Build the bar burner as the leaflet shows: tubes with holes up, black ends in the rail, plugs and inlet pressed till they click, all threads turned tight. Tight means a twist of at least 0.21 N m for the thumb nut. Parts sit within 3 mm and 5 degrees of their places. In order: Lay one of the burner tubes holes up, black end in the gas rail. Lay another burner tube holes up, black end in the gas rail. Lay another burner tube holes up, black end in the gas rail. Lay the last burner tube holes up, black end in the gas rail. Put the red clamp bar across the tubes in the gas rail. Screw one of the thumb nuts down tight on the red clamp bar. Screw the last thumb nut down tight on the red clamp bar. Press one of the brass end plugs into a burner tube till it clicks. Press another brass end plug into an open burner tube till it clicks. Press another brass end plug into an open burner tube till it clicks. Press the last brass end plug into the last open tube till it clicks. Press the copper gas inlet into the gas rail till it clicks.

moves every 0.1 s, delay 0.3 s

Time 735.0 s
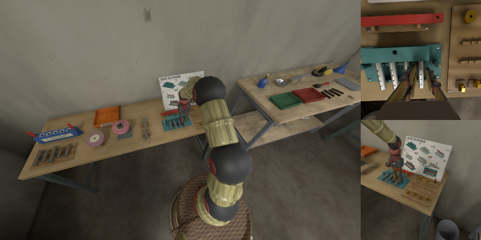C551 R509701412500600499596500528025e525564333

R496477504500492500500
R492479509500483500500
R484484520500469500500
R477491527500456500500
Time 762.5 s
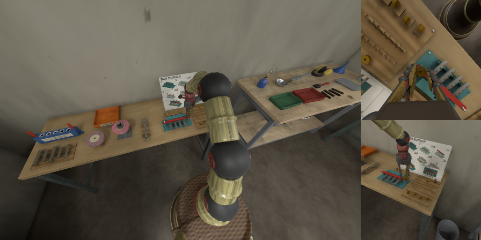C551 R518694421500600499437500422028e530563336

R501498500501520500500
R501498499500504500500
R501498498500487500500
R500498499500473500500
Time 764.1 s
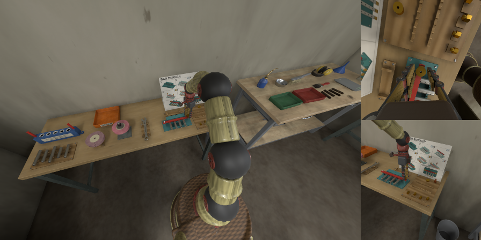C551 R518694421500600500573500431035e530563335

R500498499500445499500
R500498499500445499500
R500498499500445500500
R500498499500445500500
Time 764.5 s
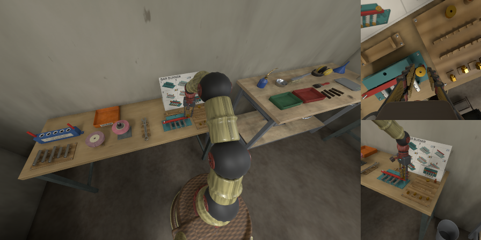C551 R518694421500600500600500507035e530563335

R500498499500445500500
R500499499500445500500
R500499499500445500500
R500498499500445500500
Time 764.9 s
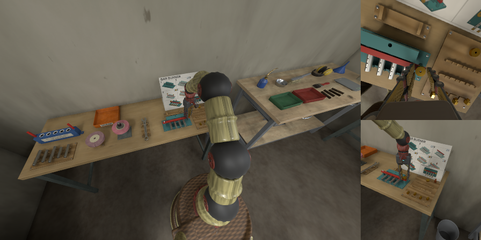C551 R518694421500600500562500578035e530563335

R500498499501445500500
R501498499501445500500
R501498498500445499500
R500498499500445499500
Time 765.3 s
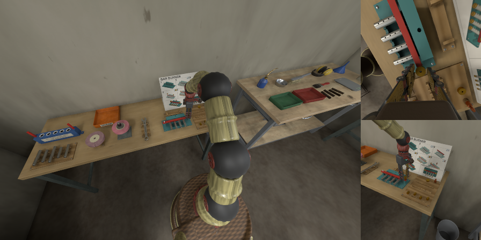C551 R518694421500600500484500599035e530563335

R499499499500445500500
R500498499500446500489
R501498499500455500500
R500498499500466500500
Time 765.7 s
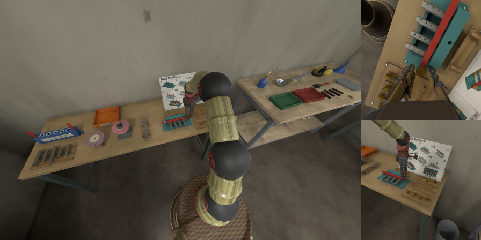C551 R518694421500600500417500555035e530563336

R500499499500481500500
R500498499500493500500
hold
hold
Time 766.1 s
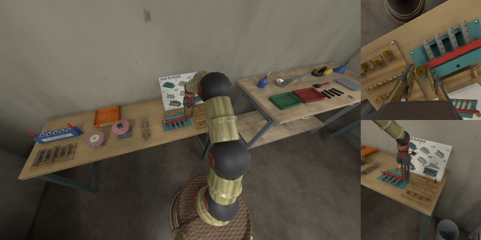C551 R518694421500600500400500507030e530563336

hold
R501498499501501500495
hold
R501498499500500500500
hold
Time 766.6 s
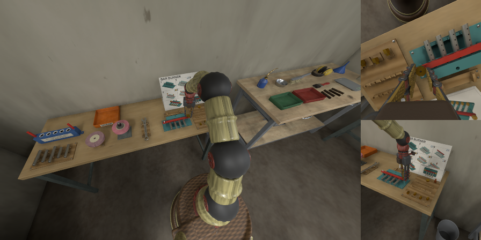C551 R518694421500600500400500506028e530562335

hold
R501498499500513500500
R501498499500528500500
R501498499500542500500
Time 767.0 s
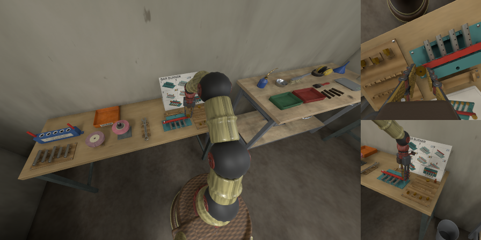C551 R518694421500600500400500506028e530563335

R501498499500550500500
R501498499500554500500
R501498499500555500500
R500498499500555500500
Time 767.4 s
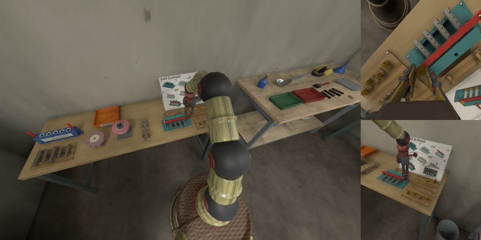C551 R518694421500600500419500559028e530563335

R500498499500555500500
R500498499500555500500
R500498499501555500500
R500498499501555500500
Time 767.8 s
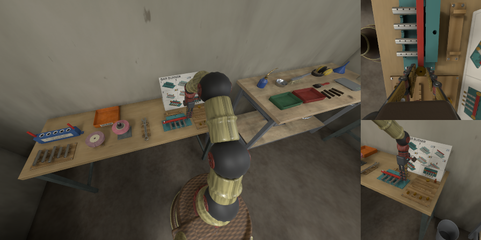C551 R518694421500600500489500599028e530563336

R500498499500555500500
R501498500500555501500
R501498500500555501500
R501498500501555500500
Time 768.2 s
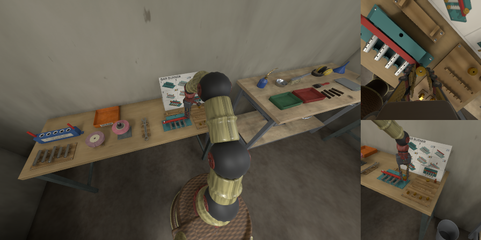C551 R518694421501600500565500576028e530563336

R501498500501556500500
R501498500501556500500
R501498500500555501500
R501497500501555501500
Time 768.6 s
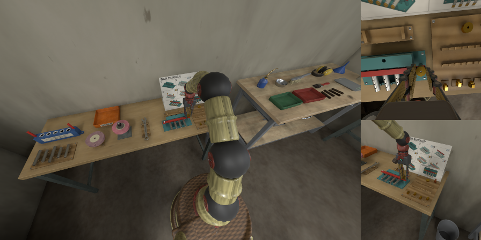C551 R518694421500600500600500503027e530563336

R501497500501555500500
R501497500501555500500
R501497500501555500500
R501497499501555500500
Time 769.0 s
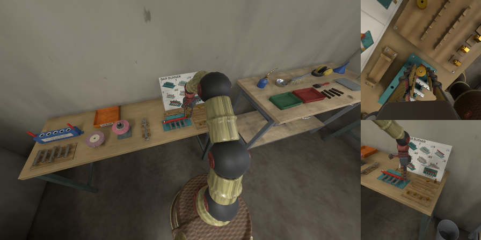C551 R518694421500600500570500428027e530563336

R501497499501555500500
R501497499501555500500
R501497499501555500500
R501497499500555500500
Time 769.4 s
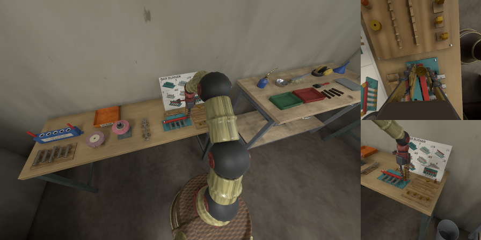C551 R518694420500600500494500400027e530562335

R501497499500554500510
R501497499500546500507
R501497499500535500500
R501497499500519500500
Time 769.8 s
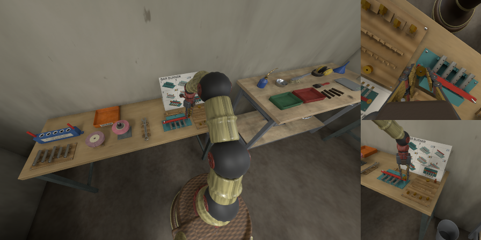C551 R518694420500600500423500436027e530562335

R500499499500504500500
R500499499500487500500
R500499499500473500500
R500498499500460500500
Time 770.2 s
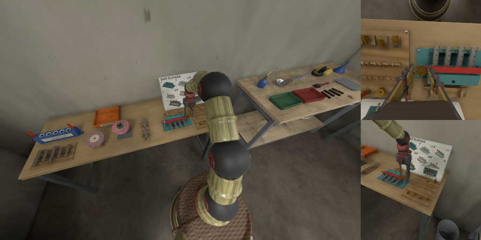C551 R518694421500600500407500464035e530562336

R500499499500450500500
R500498499500445500500
R500498498500445500500
R500498499500445500500
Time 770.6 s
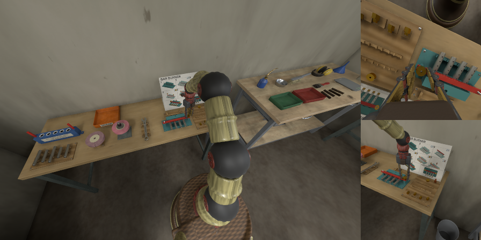C551 R518694421500600500441500420034e530563336

R500499499500445500500
R501499499500445500500
R501498499500445500500
R500498499500445500500
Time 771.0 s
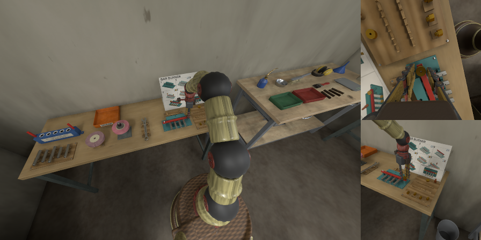C551 R518694421500600500519500402035e530563336

R500498499500445500500
R500499499500445500500
R500498499500445500500
R500498499500445500500
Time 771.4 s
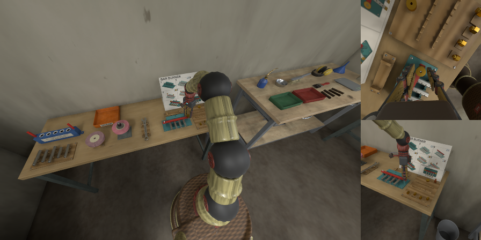C551 R518694421500600500585500448035e530562336

R500498499501445500500
R501499499501445500500
R501498498500445499500
R500498499500445499500
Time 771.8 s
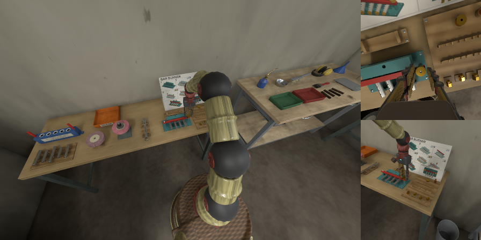C551 R518694421500600500596500528034e530562335

R500498499500445500500
R500499499500445500500
R500498499500445500500
R500498499500445499500
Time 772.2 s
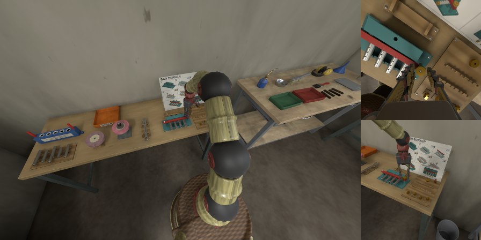C551 R518694421500600500544500590034e530562336

R500498499500445499500
R500499499500445500500
R500498499500445500500
R501498499500445500500
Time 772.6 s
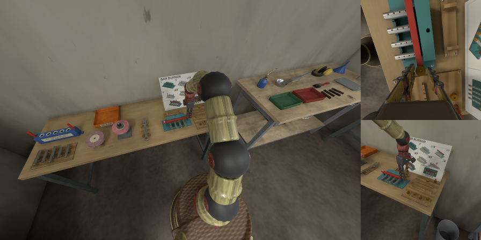C551 R518694421500600500464500593035e530562336

R500498499500447500490
R500499498500455500500
R500499499500465500500
R500498499500481500500
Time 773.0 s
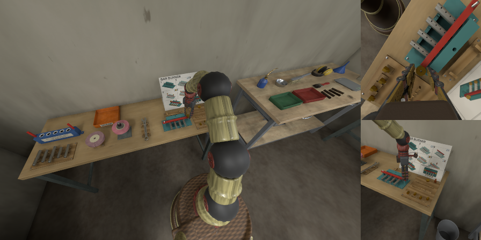C551 R518694421500600500407500538035e530562336

R500498499500494500500
hold
hold
hold
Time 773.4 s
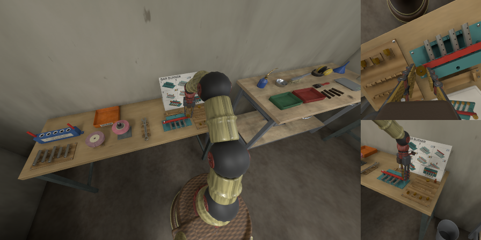C551 R518694421500600500400500506028e530562336

R501498498500500500495
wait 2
R501498498500514500500
R501498498500529500500
R501498498500542500500
R501498498500550500500
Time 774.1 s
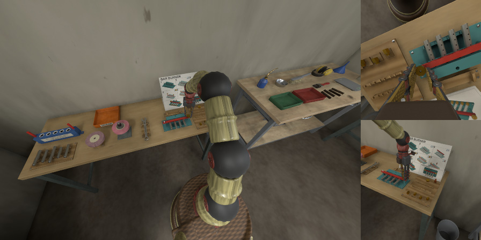C551 R518694421500600500400500508028e530562335

R501498498500555500500
R501498498500556500500
R501498498500556501500
R501498498500556501500
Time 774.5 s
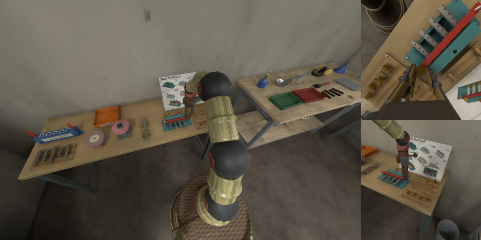C551 R518694421500600500425500566027e530562335

R500498499500556500500
R500498499500556500500
R500498499500556500500
R500498499500555500500
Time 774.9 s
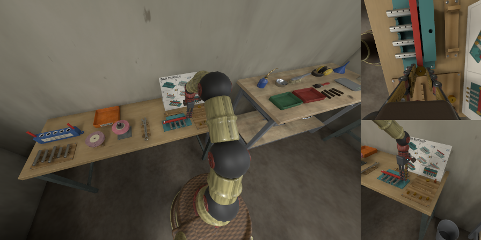C551 R518694421500600500498500600027e530562335

R500498499500555501500
R500498499501555501500
R500498500501555500500
R500498500500553500500
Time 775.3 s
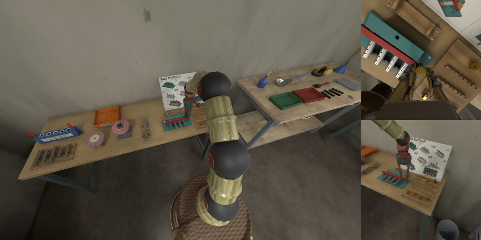C551 R518694421500600500573500568027e530562336

R500498500500540500500
R500498500501526500500
R500498500501519500500
R501498500501518500500
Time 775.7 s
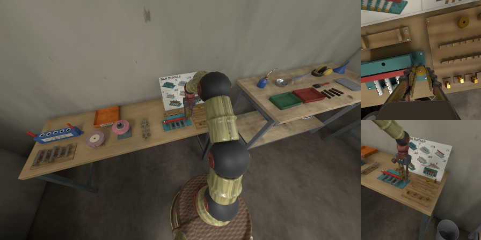C551 R518694421500600499600500496027e530562336

R501498500501518500500
R501498500501521500500
R501498500501533500500
R501498500501547501500
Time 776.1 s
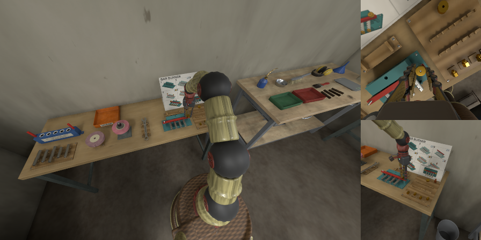C551 R518694421500600500594500467027e530562336

R501498500501554501500
R501497500500555500500
R501497500500555500500
R501497500501555500500
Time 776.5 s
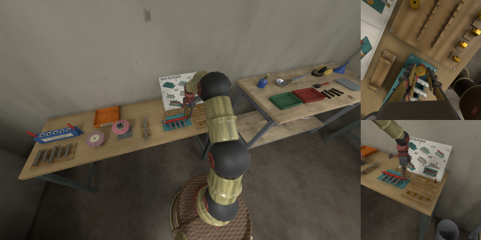C551 R518694421500600500562500421027e530562336

R502497500501555500500
R502497500501552500500
R502497500501540500500
R502497499501526500500
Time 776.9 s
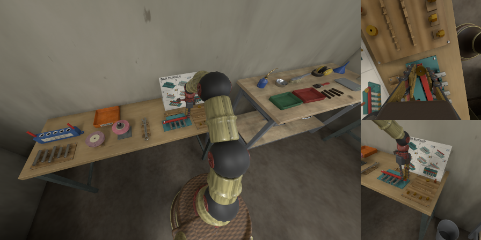C551 R518694420500600499484499401027e530562336

R502497499501520500500
R502497499500518499500
R502497499500518499500
R502497499500519500510
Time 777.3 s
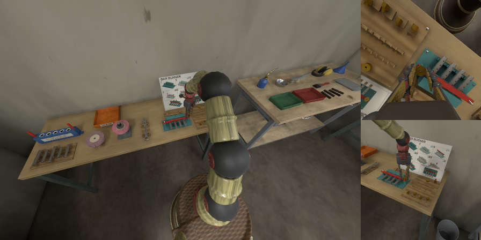C551 R518694420499600500435499424027e530562335

R502497499500524500507
R502497499500526499500
R502497499500518499500
R500498499500504500500
